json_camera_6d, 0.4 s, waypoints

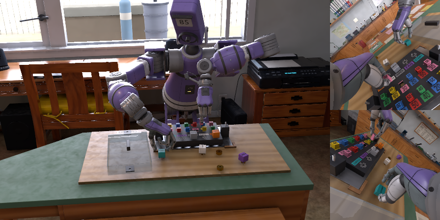R -14 149 1418, 2 91 41, 100 -3 2, 36, tips 15 21 124, 24 73 125, 6 73 125, -10 40 66. L 161 38 1538, 3 91 41, 5 -41 91, 0, tips 15 -36 124, 16 -58 125, 6 -45 63, -10 -43 56. Base. Camera 1633, -2 -91 -41
{"right": {"position": [-0.014, 0.149, 1.418], "rotation": [-0.029, -0.413, 0.910, 0.999, -0.034, 0.017], "gripper": 0.036, "thumb": [0.015, 0.021, 0.124], "index": [0.024, 0.073, 0.125], "middle": [0.006, 0.073, 0.125], "ring": [-0.010, 0.040, 0.066]}, "left": {"position": [0.161, 0.038, 1.538], "rotation": [-0.998, 0.005, 0.059, 0.051, -0.411, 0.910], "gripper": 0.000, "thumb": [0.015, -0.036, 0.124], "index": [0.016, -0.058, 0.125], "middle": [0.006, -0.045, 0.063], "ring": [-0.010, -0.043, 0.056]}, "base": [0.000, 0.000, 0.000]}

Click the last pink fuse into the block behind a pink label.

{"right": {"position": [-0.014, 0.150, 1.418], "rotation": [-0.029, -0.413, 0.910, 0.999, -0.034, 0.017], "gripper": 0.037, "thumb": [0.015, 0.021, 0.124], "index": [0.024, 0.073, 0.125], "middle": [0.006, 0.073, 0.125], "ring": [-0.010, 0.040, 0.066]}, "left": {"position": [0.140, 0.060, 1.566], "rotation": [-0.998, 0.049, -0.037, -0.054, -0.408, 0.911], "gripper": 0.000, "thumb": [0.017, -0.047, 0.120], "index": [0.018, -0.048, 0.122], "middle": [0.006, -0.045, 0.063], "ring": [-0.010, -0.042, 0.056]}, "base": [0.000, 0.000, 0.000]}
